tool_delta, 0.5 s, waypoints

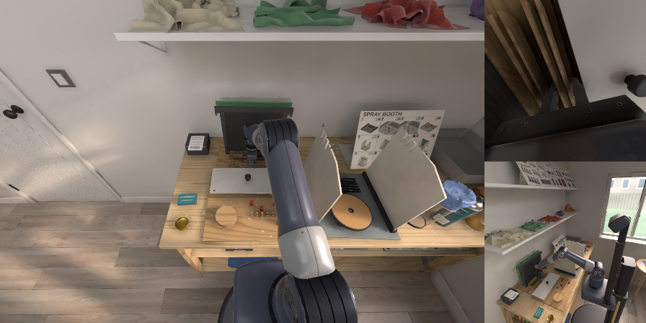R 47 753 643, 0 100 -1, -5 -1 -100, 28. Base. Head 0 49. Camera 786, 0 75 66, 100 0 0

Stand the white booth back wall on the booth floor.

R540494326531509503497 B500500500
